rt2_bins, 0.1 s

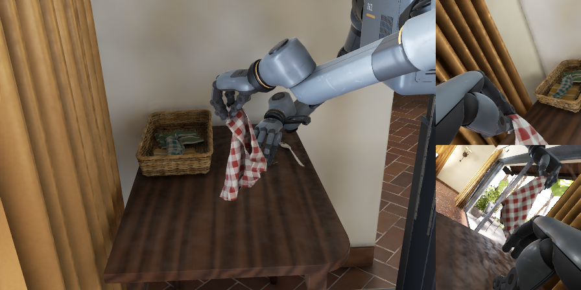R 390 -64 105, 26 51 -82, 37 73 57, 39, tips 17 18 124, 26 74 125, 6 75 124, -15 75 121. L 494 121 325, 15 -40 -91, -81 47 -34, 0, tips 13 -39 124, 23 -46 123, 6 -52 127, -13 -48 121. Base. Camera 538 1063 648, -1 -92 -40, -100 3 -4

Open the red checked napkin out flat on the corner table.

0 128 129 128 128 128 126 166 128 131 127 128 126 127 128 126 127 128 128 128 131 127 126 127 135 141 255 128 128 128 128 128 128 128 128 128 128 128 128 128 128 128
